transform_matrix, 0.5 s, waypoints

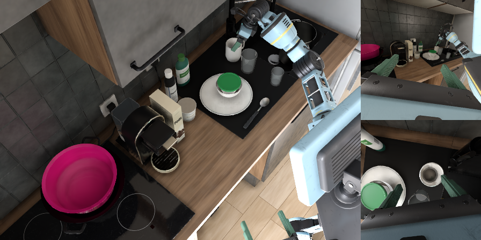R 348 -815 152, 36 -14 -92, -36 -93 0, 100. L 398 76 319, 26 -96 -7, -96 -24 -17, 110. Camera 576 401 1391, 4 -54 -84, -100 5 -7
right matrix: 0.860 -0.362 0.359 0.348 -0.335 -0.932 -0.137 -0.815 0.384 -0.003 -0.923 0.152; gripper: 0.100
left matrix: -0.142 -0.955 0.259 0.398 -0.109 -0.245 -0.963 0.076 0.984 -0.165 -0.069 0.319; gripper: 0.110

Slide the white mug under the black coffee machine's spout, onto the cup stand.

right matrix: 0.873 -0.332 0.359 0.343 -0.305 -0.943 -0.129 -0.852 0.381 0.003 -0.924 0.093
